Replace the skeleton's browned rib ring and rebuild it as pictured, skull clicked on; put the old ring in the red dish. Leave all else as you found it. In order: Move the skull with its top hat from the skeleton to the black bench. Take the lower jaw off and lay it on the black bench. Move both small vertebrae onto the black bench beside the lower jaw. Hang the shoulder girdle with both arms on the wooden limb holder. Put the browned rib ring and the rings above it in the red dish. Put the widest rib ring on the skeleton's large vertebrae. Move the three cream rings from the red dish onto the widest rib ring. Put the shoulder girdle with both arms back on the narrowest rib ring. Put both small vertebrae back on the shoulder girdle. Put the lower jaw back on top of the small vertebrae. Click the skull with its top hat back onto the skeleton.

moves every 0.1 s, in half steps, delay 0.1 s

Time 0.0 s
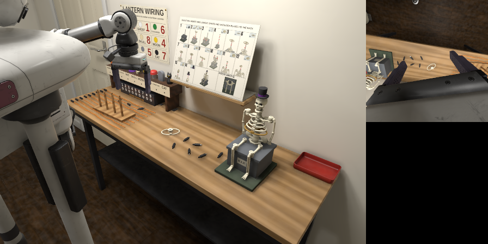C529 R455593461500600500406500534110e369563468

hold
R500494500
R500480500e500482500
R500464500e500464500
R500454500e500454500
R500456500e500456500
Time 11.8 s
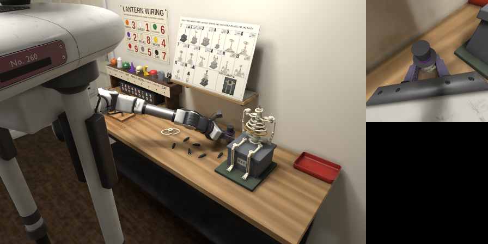C529 R554670498580555525530500405038e419614488

R500500500
hold
hold
R500502500
hold
hold
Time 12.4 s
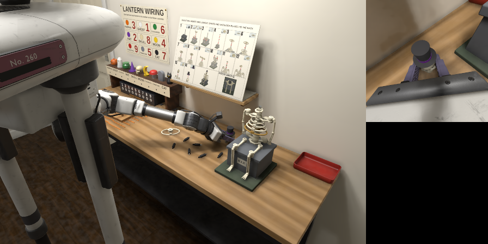C529 R554671498580555525530500405038e419615488

hold
R500502500
hold
hold
R500502500
hold
R500502500500500500514
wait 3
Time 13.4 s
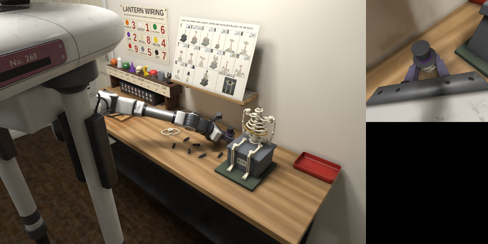C529 R554671498580554525530500405043e419616488

hold
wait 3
R490492497
R477484494
R456470488
R444458480500502500491
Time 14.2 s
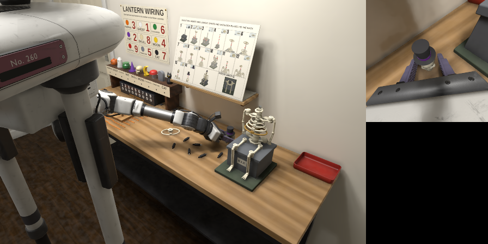C529 R552670497580554525530500405052e417615488

R448444476499502502500e448448504
R459432474499506504500e466416511
R468418469497514513500e483376515
R471410466495522522500
R475416464494528526500e508340499
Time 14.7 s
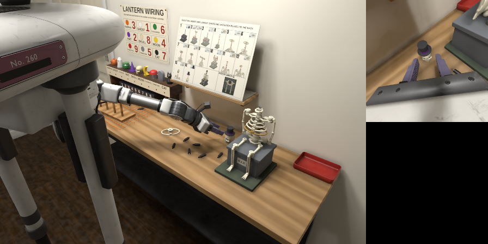C529 R540654491579558521525501403043e405598489

R480426468496530527500e510364488
R483430471496532530500e514402486
R489418466498536534500e520442491
R498408455500542538500e538462497
R514410447503544541500e572458500
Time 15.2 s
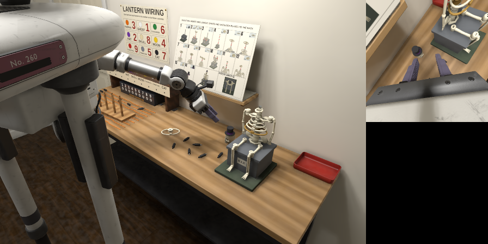C529 R534633483564577500499501400043e408567487

R537418445506544541500
R557430446510544539500e636474497
R570442449513544538500e655488489
R577454452515544538500e666488473
R582458456519542536500e666494457
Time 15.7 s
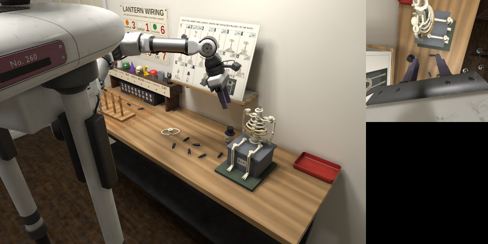C529 R544613470529595488460501408043e436559486

R581462457519538531500e655494443
R578466460518530525500e636490430
R568474467513520516500
R554488474509512508500
R531508487
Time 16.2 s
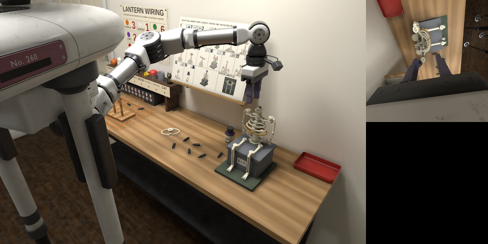C529 R564604459501600498434499425043e474557471

R515520494
R506516499500500500500
hold
hold
hold
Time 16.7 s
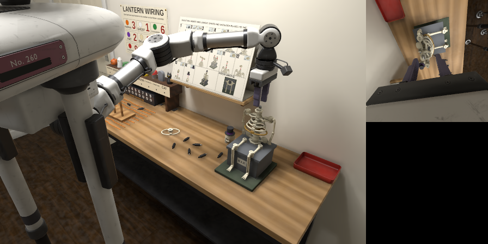C529 R569606457500600500432500427043e479558468

hold
R502516501
R502530501
R499538502
R499536502
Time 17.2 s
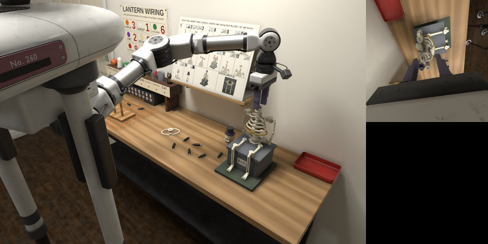C529 R569610457500600500432500427043e479560469

R500522500
R501508498500502500500
hold
R500500500500500500482
hold
hold
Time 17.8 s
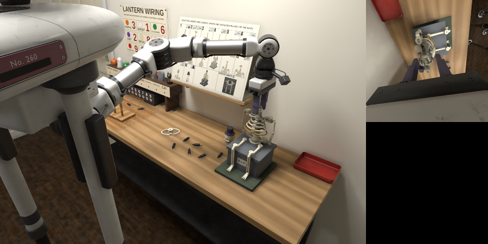C529 R569614457500600500432500427043e479562470

hold
hold
hold
hold
R500500500500500500493
R500500500500500500504
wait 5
R500488500
R500476500
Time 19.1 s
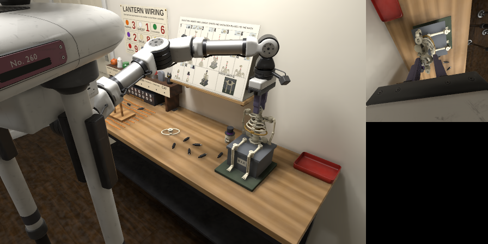C529 R569614457500600500432500427030e479562470

R498458499
R495446493
R484452482
R471470466
R460494447
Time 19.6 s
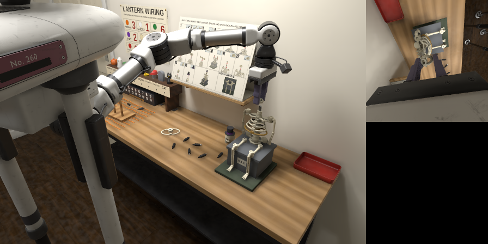C529 R566603455500600500432500427030e478557468

R456514434500500500500
R471538428
R493560430
R510576431
R521584432
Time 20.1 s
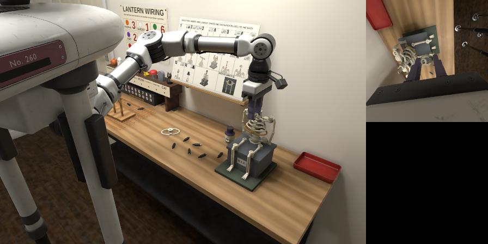C529 R560612437500600500432500427030e474556471

R523586434
R524586435
R524586435
R524586435
R524586435
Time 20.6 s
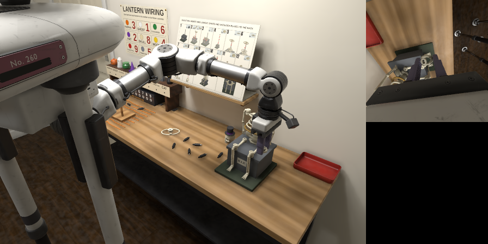C529 R566635420500600500432500427030e486566466

R524586435
R526586433
R524584435
R523580439
R520576447
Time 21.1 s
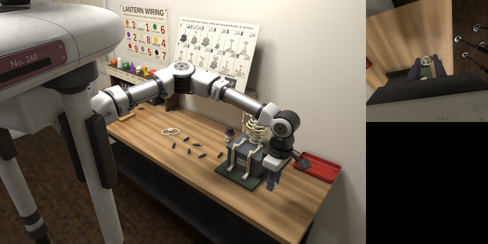C529 R572657402500600500432500427030e498578455

R513572464
R506568479
R503552493
R501536496
R502516501500498500500
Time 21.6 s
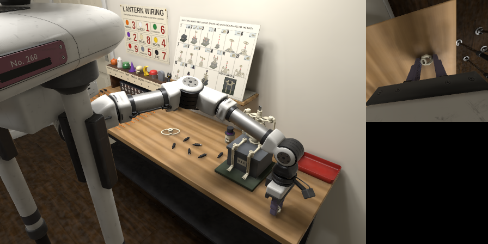C529 R574674395500600500432500427030e504589447

hold
hold
R500502500500500500510
hold
hold
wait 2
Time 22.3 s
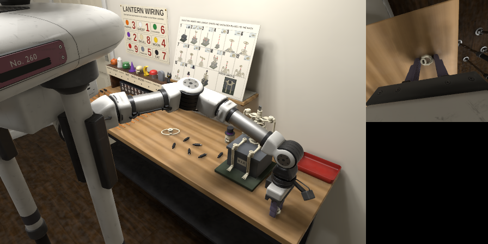C529 R574675395500600500432500427040e504590447

hold
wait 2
R499488502
R500472503500500500493
R497450510
R492434522
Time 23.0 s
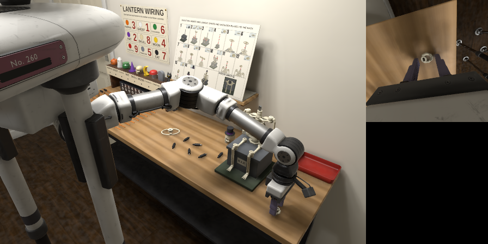C529 R574672396500600500432500427040e504589448

R487422541
R483420556
R480418563
R480416563
R480416563
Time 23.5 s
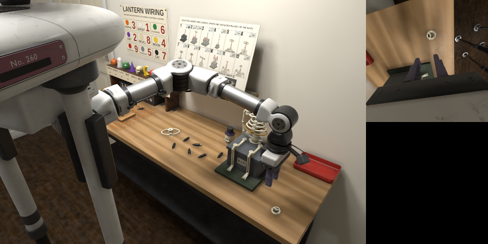C529 R570651409500600500432500426033e497577457

R480416566
R480416566500502500500
R478416565
R478416565
R480416566
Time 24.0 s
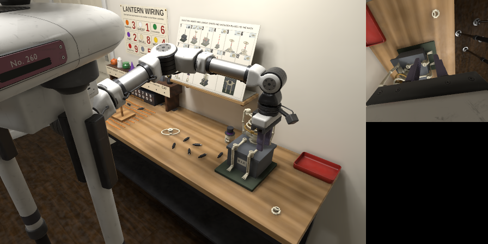C529 R565628426501600500432500427033e485566466

R481418567
R485420570
R497430577
R514446584
R531472582
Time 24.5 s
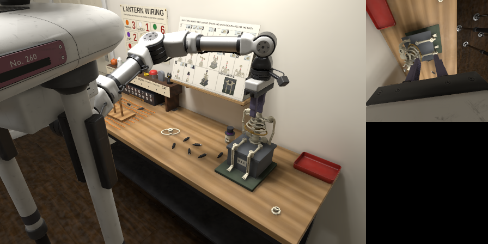C529 R562608445500600500432500427033e475557470

R540492574
R537506553
R525508533
R513506513
R505502504
